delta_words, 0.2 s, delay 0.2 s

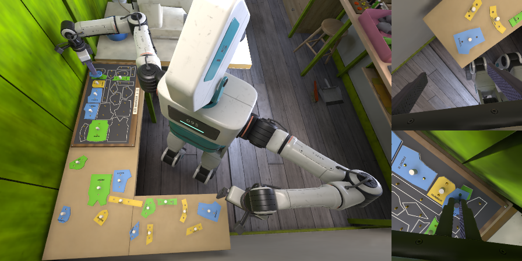R -507 880 734, 0 100 -1, -50 1 86, 12. L 217 758 29, 0 100 0, -89 0 46, 128. Base. Camera 958, 8 91 40, 100 -9 0

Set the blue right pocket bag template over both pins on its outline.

R left 5 down 13 away 54 tipaway 1 cw 11 close 3 L right 0 B500500500
